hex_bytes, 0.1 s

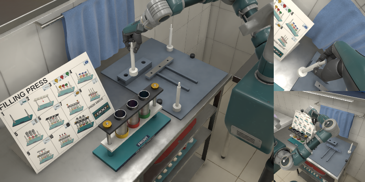R -26 735 1031, 0 100 0, -85 0 52, 2, tips 15 36 124, 16 60 125, 7 45 62, -10 43 56, -22 41 51. Base. Camera 1036, -1 68 73, 100 1 0

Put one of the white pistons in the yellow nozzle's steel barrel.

8FC79D76D800800800FFF800800800800800800800800800800800800800800800800800800
